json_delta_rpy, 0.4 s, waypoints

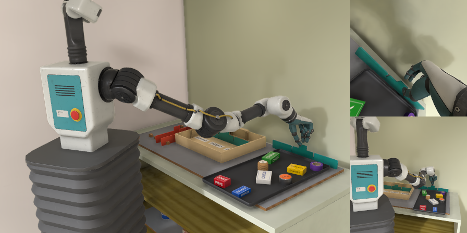R 499 -723 88, -1 -27 -96, 90 -43 11, 23, tips 15 28 124, 24 64 125, 7 66 125, -10 40 66, -21 39 60. Base. Camera -1100 -863 689, 87 40 -29, 40 -92 -6

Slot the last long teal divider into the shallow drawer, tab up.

{"arm": {"position": {"x": 0.6, "y": -0.5, "z": -21.8}, "rotation": {"roll": -0.5, "pitch": 0.3, "yaw": -0.6}, "grip": 0.12, "thumb": {"thumb_x": 0.1, "thumb_y": 5.1, "thumb_z": 0.0}, "index": {"index_x": -1.0, "index_y": -6.7, "index_z": 0.4}, "middle": {"middle_x": 0.0, "middle_y": -7.5, "middle_z": 0.1}, "ring": {"ring_x": 0.0, "ring_y": 0.0, "ring_z": 0.1}, "little": {"little_x": -0.3, "little_y": 0.2, "little_z": -1.5}}, "base": {"forward": 0.3, "left": 0.2, "turn_left": 0.0}}
